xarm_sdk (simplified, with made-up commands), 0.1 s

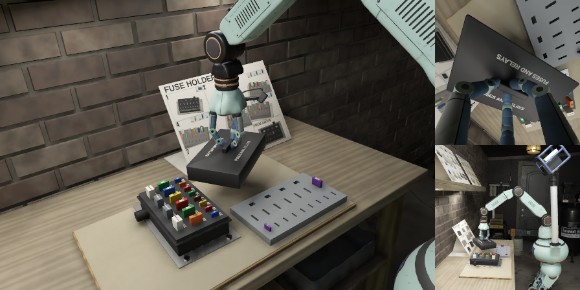R 544 139 154, 1 -1 -100, -61 79 -1, 17, tips 0 -22 145, 11 6 146, -12 7 146. Base. Camera -175 546 555, 80 -41 -44, -48 -87 -6
arm.set_servo_cartesian([543.9, 139.0, 153.8, -179.6, 0.1, -142.5])
arm.set_gripper_position(99)
arm.move_thumb(0.0, -22.3, 145.2)
arm.move_index(11.4, 6.2, 145.9)
arm.move_middle(-11.8, 6.6, 145.9)
base.move(0.0, 0.0, 0.0)

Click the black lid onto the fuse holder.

arm.set_servo_cartesian([532.4, 180.4, 162.2, -179.8, -0.3, -127.0])
arm.set_gripper_position(128)
arm.move_thumb(0.0, 4.2, 130.5)
arm.move_index(-22.4, -12.7, 116.2)
arm.move_middle(23.1, -11.7, 115.9)
base.move(0.0, -0.1, 0.0)
